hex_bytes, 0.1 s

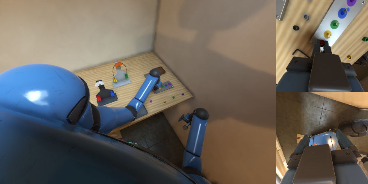R 370 773 238, 2 100 5, 74 2 -67, 94. L 157 708 541, 18 96 20, 74 0 -67, 15. Camera 1545, 0 82 57, 100 0 0

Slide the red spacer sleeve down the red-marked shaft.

8008008008008008000007FA80581D800800800FED
